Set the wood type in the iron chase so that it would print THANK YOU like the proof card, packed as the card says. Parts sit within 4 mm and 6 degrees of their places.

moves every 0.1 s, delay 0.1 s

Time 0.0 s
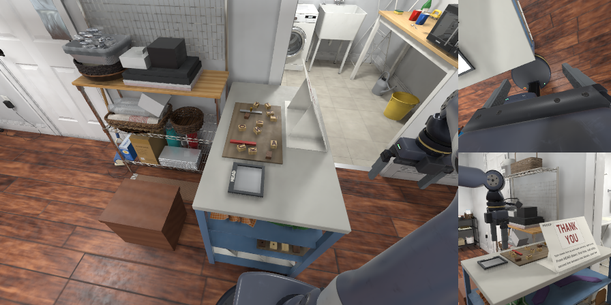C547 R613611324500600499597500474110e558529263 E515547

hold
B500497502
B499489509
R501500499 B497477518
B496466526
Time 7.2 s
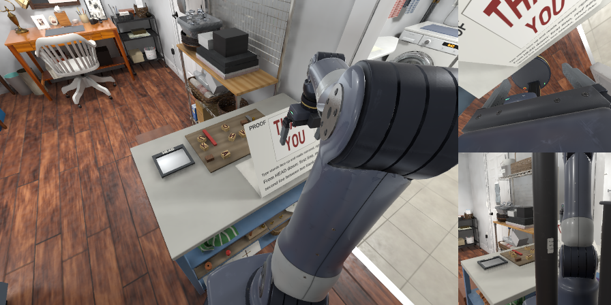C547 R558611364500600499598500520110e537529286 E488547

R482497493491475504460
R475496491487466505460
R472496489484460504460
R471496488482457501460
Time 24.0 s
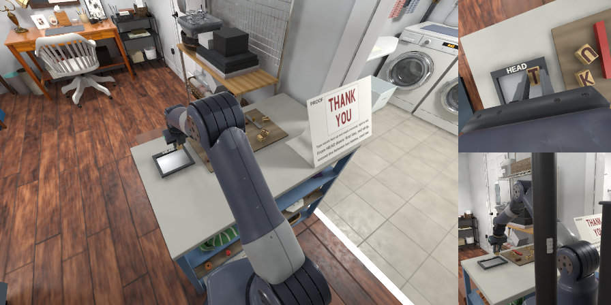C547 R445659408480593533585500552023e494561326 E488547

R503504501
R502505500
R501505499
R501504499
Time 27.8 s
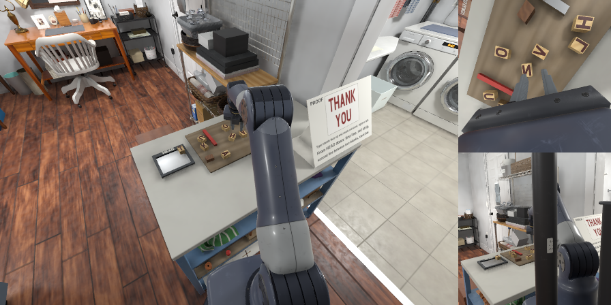C547 R518652429506598520595501470030e523563338 E488547

R560500516496520501500
R557502515497519501500
R549505512497516501500
R537511509498513501500
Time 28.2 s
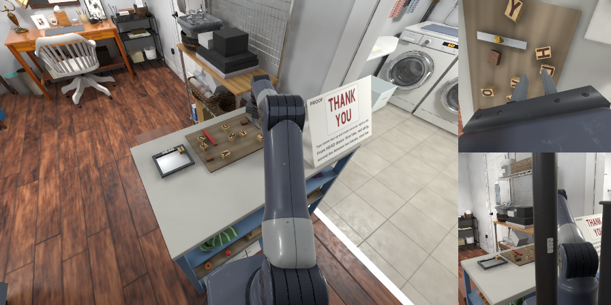C547 R542654435508599512583500445030e534574345 E488547

R523517506499508501500
R510512502500503500500
R503504500
hold
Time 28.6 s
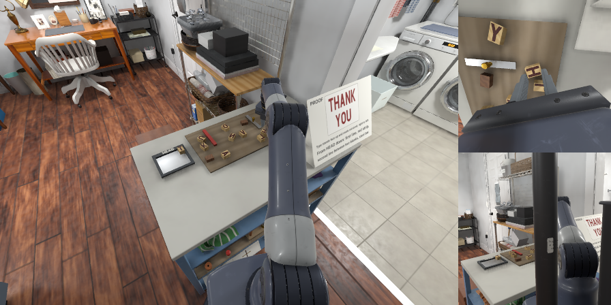C547 R548659437508599511579500438030e537579348 E488547

hold
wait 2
R500500500
hold
hold
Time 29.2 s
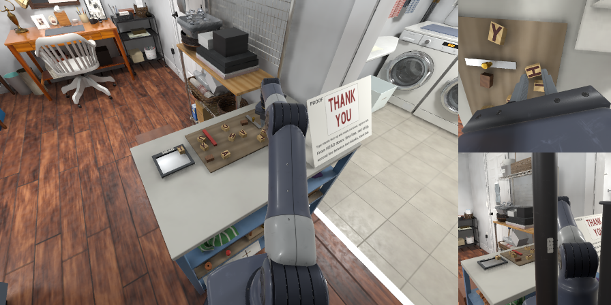C547 R548659437509599511579500439030e537580348 E488547

R500499499
hold
hold
R500499499500500500514
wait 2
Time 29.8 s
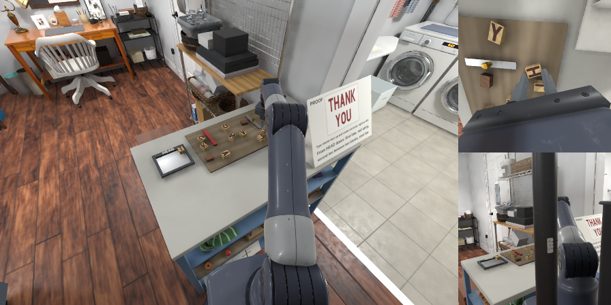C547 R548659437509599511579500439038e537580348 E488547

hold
R500503500
R499511501
R498517501
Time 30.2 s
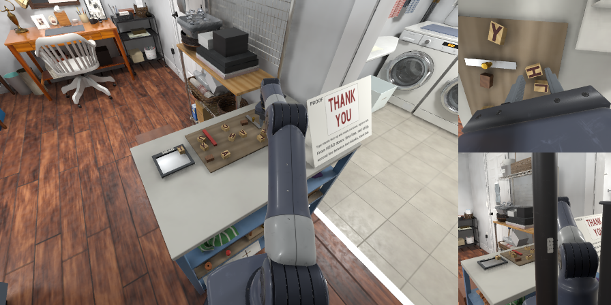C547 R548660437509599511579500439044e537581349 E488547

R499518500500499500500
R500515499
R500507499
hold
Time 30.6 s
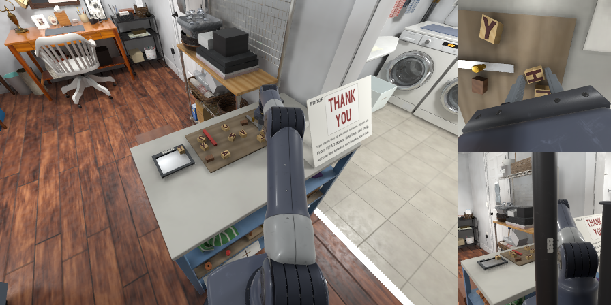C547 R548667437508599511579500439044e537584350 E488547

R500499499
hold
R500499499500500500460
R500499499500500500460
R500499499500500500460
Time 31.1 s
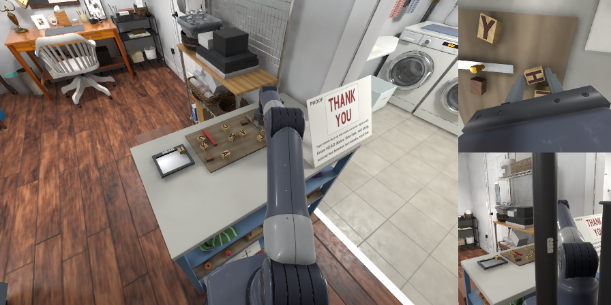C547 R548667437508599511579500439037e536584350 E488547

R500500499500500500490
R501495499500500500490
R500485499500500500490
R499473499
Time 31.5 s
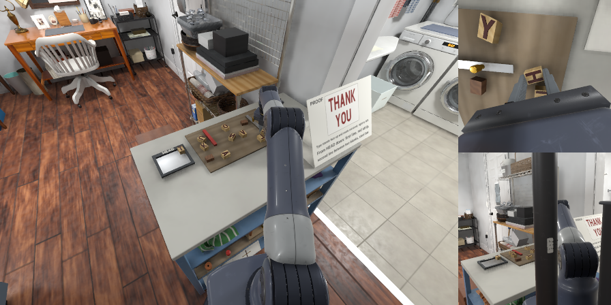C547 R548666437509599511579500439035e536583350 E488547

R495461498
R485457494500502500500
R464468487500504500500
R447482482500505500500
